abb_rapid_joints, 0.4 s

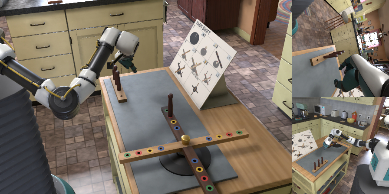R joints 26 57 105 90 -81 -75, 509 -375 190, 49 -4 -87, 9 100 1, 19, tips 15 23 124, 15 71 126, 6 43 74, -10 40 66, -22 39 60. Torso joints 317. Base. Camera -310 -1278 841, 59 59 -55, 69 -72 -3
MoveAbsJ [26.0,57.1,105.0,89.7,-81.5,-75.0], vmax, fine, tool0;
g_MoveTo 19.4;
Set_thumb [14.8,22.6,124.3];
Set_index [15.4,70.9,125.7];
Set_middle [6.5,43.1,74.3];
Set_ring [-9.7,39.8,65.7];
Set_little [-21.6,38.8,59.6];
Set_torso [316.9];
Set_base [0.0,0.0,0.0];

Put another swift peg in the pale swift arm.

MoveAbsJ [29.9,39.2,109.1,78.1,-93.4,-75.2], vmax, fine, tool0;
g_MoveTo 19.3;
Set_thumb [15.0,22.7,124.2];
Set_index [15.0,71.2,125.6];
Set_middle [6.4,43.2,74.5];
Set_little [-21.4,39.3,59.3];
Set_base [0.0,0.1,0.0];
